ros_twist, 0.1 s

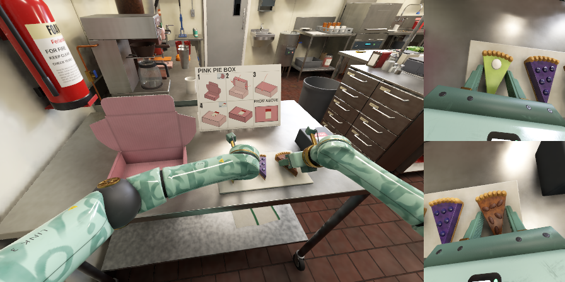R 562 -335 930, 59 10 -80, 16 -99 -1, 49. L 551 -114 930, 61 -3 -79, -7 -100 -1, 49. Base. Head -5 40. Camera 142 -7 1409, 76 -6 -64, -8 -100 0

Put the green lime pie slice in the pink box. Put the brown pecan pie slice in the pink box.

right_twist: {linear: {x: -0.004, y: 0.004, z: 0.095}, angular: {x: 0.00, y: 0.00, z: 0.00}}
right_gripper: {position: 0.047}
left_twist: {linear: {x: -0.003, y: 0.004, z: 0.088}, angular: {x: 0.00, y: 0.00, z: 0.00}}
left_gripper: {position: 0.048}
cmd_vel: {linear: {x: 0.000, y: 0.000}, angular: {z: 0.00}}
head: {pan: 0.00, tilt: 0.00}
